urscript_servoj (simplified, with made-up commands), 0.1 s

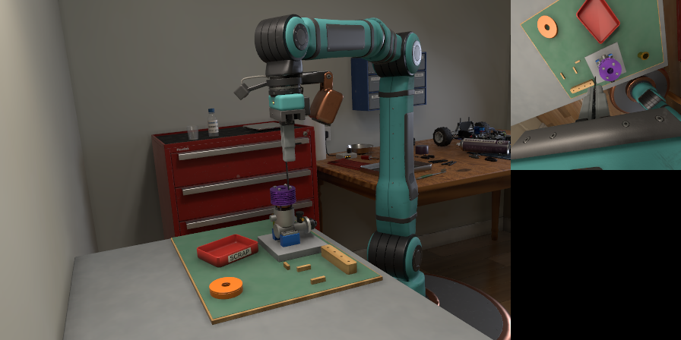R joints -33 -8 99 0 89 -139, 494 276 222, 0 -1 -100, -15 -99 1, 2. Camera 803 1072 372, -28 -94 -20, -95 30 -8
servoj([-0.5695, -0.1375, 1.7323, -0.0058, 1.5486, -2.4239])
rq_move(250)

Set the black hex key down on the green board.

servoj([-0.6729, -0.1236, 1.7905, 0.0016, 1.4724, -1.7713])
rq_move(255)
